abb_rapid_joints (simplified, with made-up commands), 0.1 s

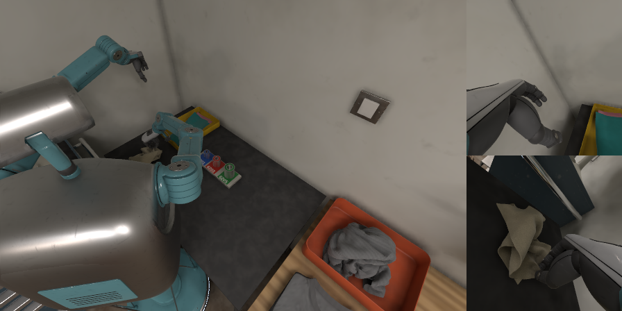R joints 73 8 -79 43 102 -54 -76, 589 -17 15, 16 1 -99, -5 100 0, 0, tips 14 37 123, 17 51 124, 7 45 63. L joints 112 -11 -82 33 67 -65 54, 689 -69 392, 16 -23 -96, -99 -5 -15, 67, tips 15 -6 124, 22 -88 125, 4 -88 125. Torso joints 305. Base. Camera -279 -326 903, 64 -10 -76, -15 -99 1
T_ROB_R: MoveAbsJ [72.8,8.0,-79.4,42.7,101.8,-53.7,-75.7], v10, fine, tool0;
T_ROB_R: g_MoveTo 0.0;
T_ROB_R: Set_thumb [14.4,37.1,123.4];
T_ROB_R: Set_index [16.9,51.5,123.5];
T_ROB_R: Set_middle [6.9,44.7,63.1];
T_ROB_L: MoveAbsJ [112.4,-10.9,-81.6,32.8,67.0,-65.4,54.4], v10, fine, tool0;
T_ROB_L: g_MoveTo 67.1;
T_ROB_L: Set_thumb [14.7,-5.6,124.0];
T_ROB_L: Set_index [21.5,-87.7,125.1];
T_ROB_L: Set_middle [4.1,-87.7,125.3];
Set_torso [305.1];
Set_base [0.0,0.0,0.0];

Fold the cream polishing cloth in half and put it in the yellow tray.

T_ROB_R: MoveAbsJ [73.2,8.5,-79.4,43.9,101.5,-53.8,-74.8], v50, fine, tool0;
T_ROB_R: Set_thumb [15.4,42.1,122.4];
T_ROB_R: Set_index [16.9,50.5,123.5];
T_ROB_R: Set_middle [6.9,44.5,63.3];
T_ROB_L: Set_thumb [14.8,-5.7,124.1];
T_ROB_L: Set_index [21.6,-87.5,125.1];
T_ROB_L: Set_middle [4.1,-87.5,125.2];
Set_base [-0.1,-0.1,0.0];
